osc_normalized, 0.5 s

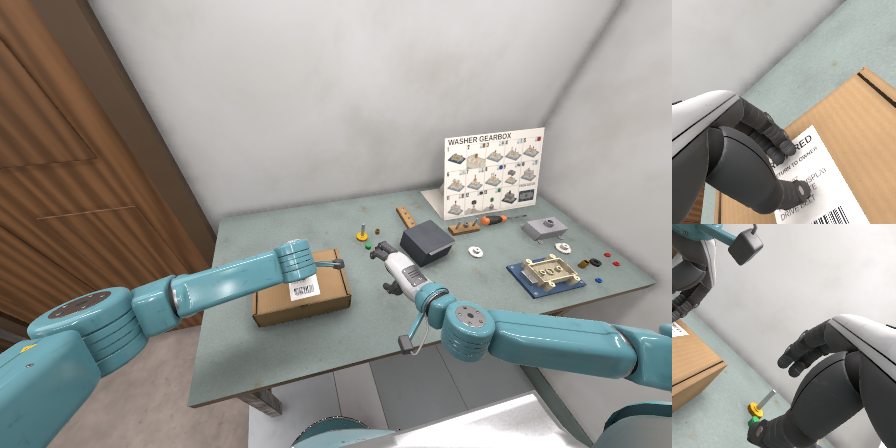R 408 -191 155, 58 12 -81, 79 17 59, 62, tips 15 8 124, 21 85 125, 4 86 125. L 499 -2 89, 3 0 -100, -99 -11 -3, 29, tips 14 -25 124, 21 -69 126, 4 -70 125. Base. Head -12 45. Camera 126 -17 628, 69 -15 -71, -22 -98 0

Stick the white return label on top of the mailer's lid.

[0.000, 0.000, 0.000, 0.000, 0.000, 0.000, -0.30, 0.000, 0.000, 0.000, 0.000, 0.000, 0.000, 0.000, 0.000, 0.000, -0.227, -0.003, 0.076, -0.005, 0.009, -0.004, 0.39, -0.016, 0.000, -0.001, 0.000, 0.006, -0.006, 0.000, 0.007, 0.000, 0.000, 0.000, 0.000, 0.000, 0.000]
